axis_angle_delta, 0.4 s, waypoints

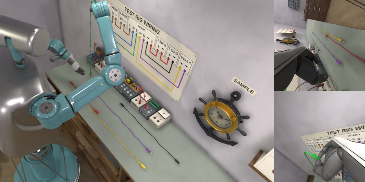R 508 99 574, -10 87 -49, 98 0 -19, 1, tips 18 35 106, 18 57 108, 7 45 64. L 434 154 137, 56 0 -83, 0 100 0, 16, tips 15 -25 124, 16 -69 125, 6 -43 74. Base. Camera -82 -793 1136, 52 44 -73, 74 -65 13

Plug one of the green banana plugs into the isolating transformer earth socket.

right position: 0.0 0.0 0.0; gripper: 0.0; thumb: 0.0 0.3 -0.2; index: 0.1 -0.3 -0.2; middle: 0.0 0.0 0.1
left position: 0.0 0.0 0.0; gripper: 1.7; thumb: 0.0 0.0 0.0; index: 0.1 -0.1 0.0; middle: 0.0 0.0 0.0
base: 0.0 0.0 0.0
